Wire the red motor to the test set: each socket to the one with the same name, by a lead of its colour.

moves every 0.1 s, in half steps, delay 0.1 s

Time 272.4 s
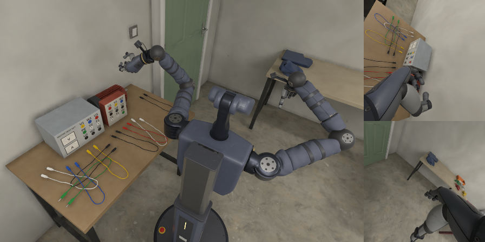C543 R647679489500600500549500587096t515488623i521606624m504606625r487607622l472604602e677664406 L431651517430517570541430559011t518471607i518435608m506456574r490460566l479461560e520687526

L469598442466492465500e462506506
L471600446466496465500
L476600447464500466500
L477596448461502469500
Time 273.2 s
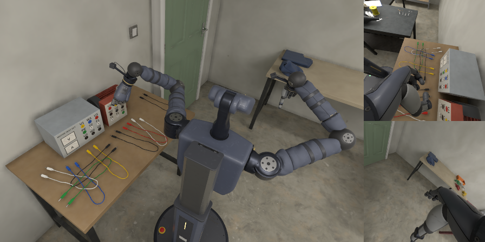C543 R647679489500600500550500587096t515488623i521606624m504606625r487607622l472604602e678663406 L418699490455580540515463592011t518471607i518435608m506456574r490460566l479461560e503695527

L458580428460514476500
L458568431461516479500
L462554436463516483500
L467544445468514485500
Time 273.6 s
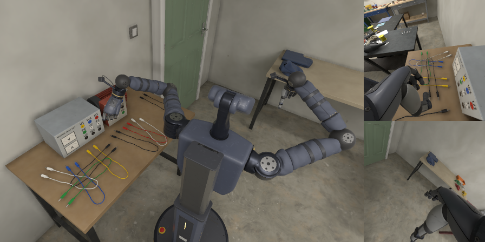C543 R647679489500600500550500587096t515488623i521606624m504606625r487607622l472604602e678663406 L411713476471593521521484597011t518471607i518435608m506456574r490460566l479461560e494699527

L474534459474512487500
L481524469481508492500
L488514480488504496500
L496506492496502499500
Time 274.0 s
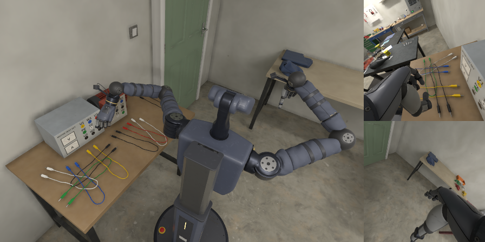C543 R647679489500600500550500587096t515488623i521606624m504606625r487607622l472604602e678663406 L406721467480598506528499596011t518471607i518435608m506456574r490460566l479461560e487704525

hold
hold
hold
L499504502500504500500
L497510500500510500500
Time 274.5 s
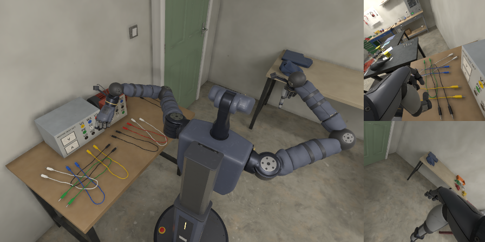C543 R647679489500600500550500587096t515488623i521606624m504606625r487607622l472604602e678663406 L406721467480598506528500596011t518471607i518435608m506456574r490460566l479461560e488704525

L497518500500518500500
L496522502500524500500
L496528502500530500500
L495534503500534500500
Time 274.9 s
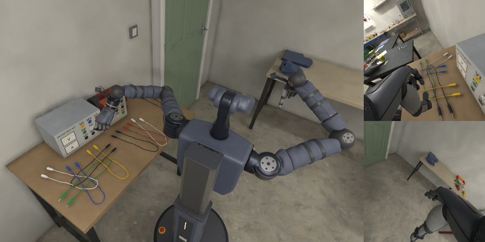C543 R647679489500600500550500587096t515488623i521606624m504606625r487607622l472604602e678663406 L405725467481598509542500591011t518471607i518435608m506456574r490460566l479461560e490704525

L495538503500536500500
L495536503500536500500
L493536502500536500500
L493536502500536500500
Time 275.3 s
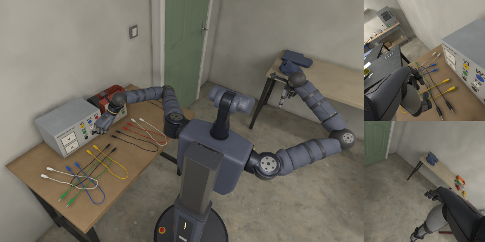C543 R647679489500600500550500587096t515488623i521606624m504606625r487607622l472604602e678663406 L404732468484598513562500579011t518471607i518435608m506456574r490460566l479461560e491703526

L495536503500536500500
L495536503499538502500
L495536503500538500500
L493536502500536500500
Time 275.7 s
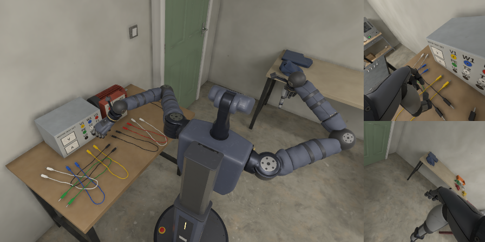C543 R647679489500600500550500587096t515488623i521606624m504606625r487607622l472604602e678663406 L403741469489598517583500556011t518471607i518435608m506456574r490460566l479461560e487703525

L493536502500536500500
L492536504500538500500
L493536505502538501500
L495536503502536501500
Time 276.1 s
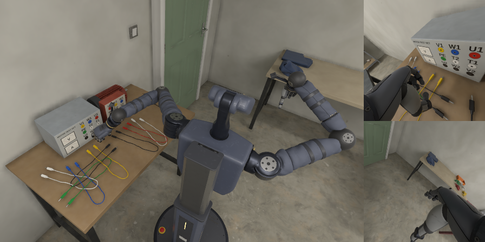C543 R647679489500600500550500587096t515488623i521606624m504606625r487607622l472604602e678663406 L401749470494598519595500531011t518471607i518435608m506456574r490460566l479461560e481705523

L495536503500536500500
L492536504500538500500
L492536504500538500500
L492536504500536500500
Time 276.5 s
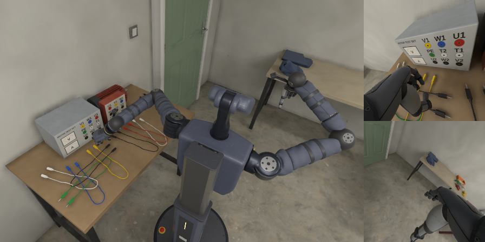C543 R647679489500600500550500587096t515488623i521606624m504606625r487607622l472604602e678663406 L401755471498598521600500508011t518471607i518435608m506456574r490460566l479461560e475707521

L493536505500536500500
L495536503500538500500
L495534503500536500500
L495534503500534500500
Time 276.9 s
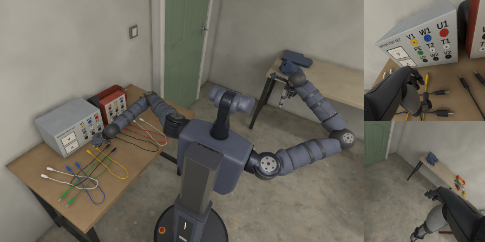C543 R647679489500600500550500587096t515488623i521606624m504606625r487607622l472604602e678663406 L399763472504598520598500480011t518471607i518435608m506456574r490460566l479461560e466709516

L495530503500530500500
L495524503500524500500
L497516503500518500500
L499510502500512500500
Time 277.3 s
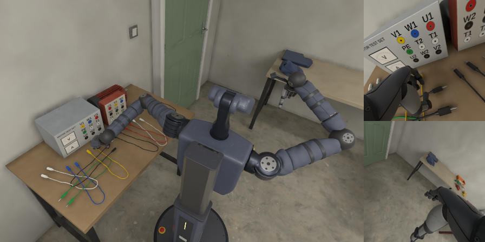C543 R647679489500600500550500587096t515488623i521606624m504606625r487607622l472604602e678663406 L398770472508598519591500459011t518471607i518435608m506456574r490460566l479461560e460711512

L500506500
hold
hold
hold
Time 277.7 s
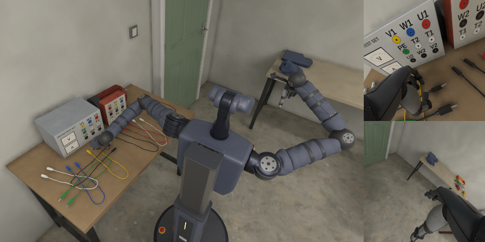C543 R647679489500600500550500587096t515488623i521606624m504606625r487607622l472604602e678663406 L398771473509598518589500454011t518471607i518435608m506456574r490460566l479461560e459711511

L503510503500502500500
L506520505500506500500
L508528506500506500500
L506530505500504500500
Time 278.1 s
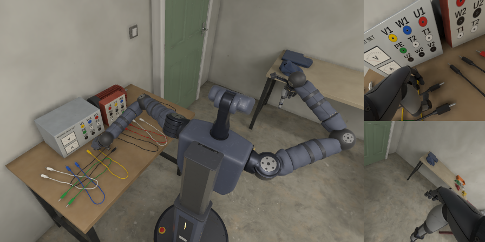C543 R647679489500600500550500587096t515488623i521606624m504606625r487607622l472604602e678663406 L399774473510598518588500452011t518471607i518435608m506456574r490460566l479461560e459711511

L503526503
L502520501
L500510500
hold
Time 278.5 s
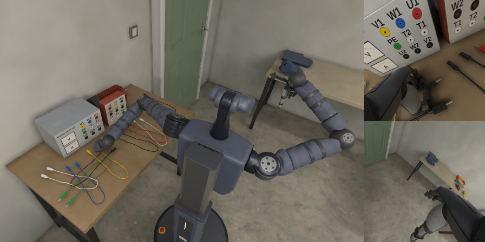C543 R647679489500600500550500587096t515488623i521606624m504606625r487607622l472604602e678663406 L400779474510598518587500451011t518471606i518435608m506456574r490460566l479461560e458712511

hold
Li499500500
Lt499500500
Li499499500
L500500500t499496500i500504500
Lt500495500
Li500505500
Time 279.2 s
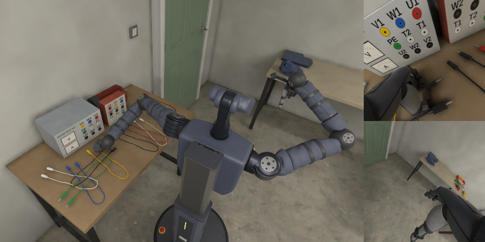C543 R648679489500600500550500587096t515488623i521606624m504606625r487607622l472604602e678663406 L400779474510598518587500451010t517471606i518436608m506456574r490460566l479461560e458712511

Li500505500
Li501505500
Lt500498500i501505500
Lt500497500i501505500
